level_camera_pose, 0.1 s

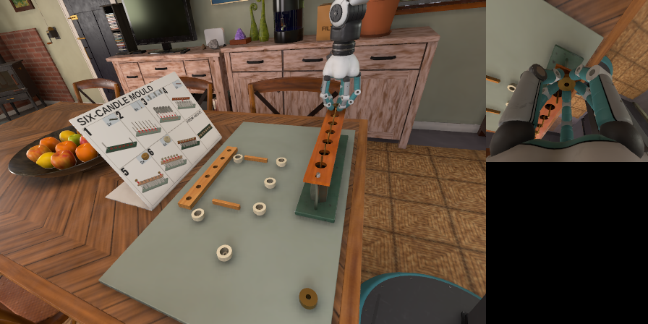R 264 311 732, 0 100 -1, 61 0 -79, 27, tips 0 -21 147, 20 -6 146, 13 17 146, -13 17 147, -20 -7 147. Base. Camera 455, -7 56 83, 99 12 0
R566578433500600499561500421027t500500500i500500500m500500500r500500500l500500500 B500500500

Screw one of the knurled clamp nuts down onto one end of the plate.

R566577433500600499562500421027t500499499m499500499r501500499l500499499
